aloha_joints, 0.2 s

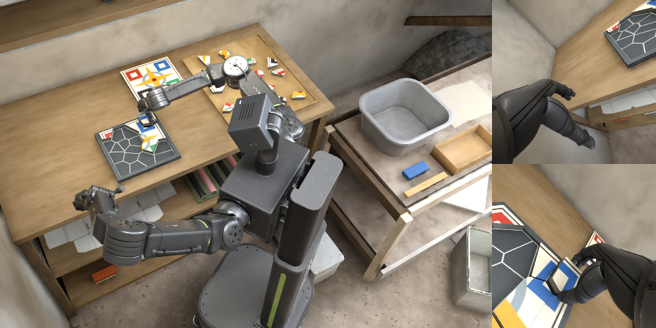R joints 96 33 -107 86 58 -71 88, 638 -183 54, 0 0 -100, 90 -43 0, 51, tips 13 7 105, 20 70 105, 6 70 105, -8 36 47, -18 35 43. L joints -32 134 16 117 78 -26 57, 519 270 110, 0 -1 -100, -98 18 0, 79, tips 13 7 104, 20 -85 106, 5 -85 105, -8 -34 55, -18 -33 50. Torso joints 636. Base. Camera -241 790 1492, 25 -54 -80, -87 -48 6
[-0.566, 2.332, 0.274, 2.036, 1.366, -0.447, 0.999, 0.98, 0.013, 0.007, 0.104, 0.020, -0.085, 0.106, 0.005, -0.085, 0.105, -0.008, -0.034, 0.055, -0.018, -0.033, 0.050, 1.679, 0.581, -1.875, 1.501, 1.010, -1.243, 1.536, 0.63, 0.013, 0.007, 0.105, 0.020, 0.070, 0.105, 0.006, 0.070, 0.105, -0.008, 0.036, 0.047, -0.018, 0.035, 0.043, 0.636, 0.000, 0.000, 0.000]

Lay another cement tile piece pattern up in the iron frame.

[-0.566, 2.331, 0.274, 2.036, 1.365, -0.447, 1.000, 0.98, 0.013, 0.007, 0.104, 0.020, -0.084, 0.106, 0.005, -0.085, 0.105, -0.008, -0.034, 0.056, -0.018, -0.033, 0.049, 1.679, 0.584, -1.875, 1.503, 1.009, -1.243, 1.534, 0.45, 0.014, 0.022, 0.103, 0.019, 0.062, 0.105, 0.005, 0.062, 0.104, -0.008, 0.035, 0.047, -0.018, 0.035, 0.042, 0.637, 0.000, 0.000, 0.000]
